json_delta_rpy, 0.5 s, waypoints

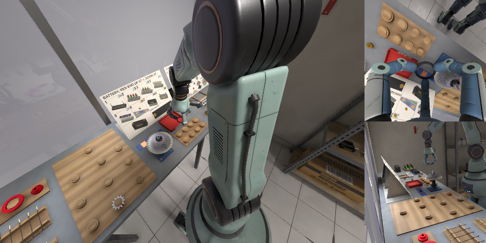R 315 -198 181, 0 -1 -100, 4 100 -1, 38, tips 0 -27 133, 23 14 132, -23 13 132. Base. Camera 22 149 673, 42 -52 -74, -77 -63 0

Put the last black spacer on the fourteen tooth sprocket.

{"arm": {"position": {"x": 30.1, "y": 123.6, "z": -4.6}, "rotation": {"roll": 0.6, "pitch": -0.1, "yaw": 0.0}, "grip": 0.16, "thumb": {"thumb_x": 0.0, "thumb_y": 2.4, "thumb_z": -1.3}, "index": {"index_x": -2.9, "index_y": -1.7, "index_z": -1.5}, "middle": {"middle_x": 3.1, "middle_y": -1.7, "middle_z": -1.5}}, "base": {"forward": 0.1, "left": 0.1, "turn_left": 0.0}}
